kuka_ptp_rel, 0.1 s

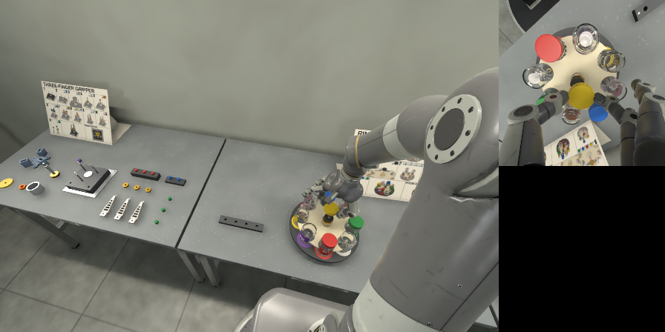R joints 1 15 -1 125 -10 45 -68, 483 -6 181, 1 1 -100, 59 81 2, 43, tips 0 -35 175, 30 95 176, 0 31 177, -30 96 176. Torso joints 747. Base. Camera 16 176 854, 64 17 -75, 25 -97 0

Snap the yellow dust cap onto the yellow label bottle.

PTP_REL {A1 -1.91, A2 0.11, A3 1.50, A4 0.11, A5 -0.41, A6 -0.37, A7 0.52}
GRIP(28.0)
